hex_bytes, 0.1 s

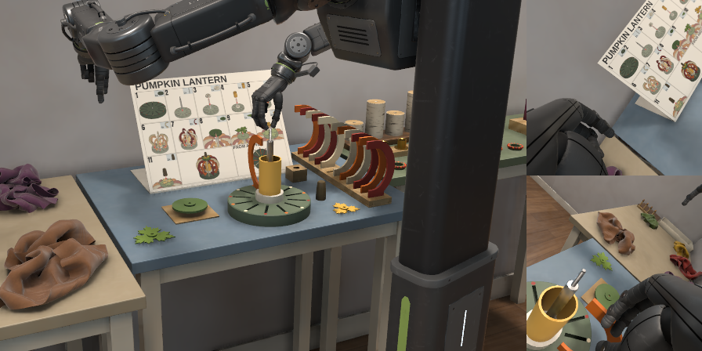R 20 474 1639, 4 100 -7, -84 0 -54, 11, tips 13 28 104, 20 52 105, 5 52 105, -8 34 55, -18 33 50. L -345 361 1475, 0 100 0, 10 0 -100, 45, tips 13 0 104, 13 -79 105, 6 -37 62, -8 -34 55, -18 -32 50. Base. Camera 1472, 0 35 94, 100 -1 0

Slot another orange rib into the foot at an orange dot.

86077980680F7EF723D618008008008008008008008008008008008008008008008008008008008008006EF800800800800800800800800800800800800800800800800800800
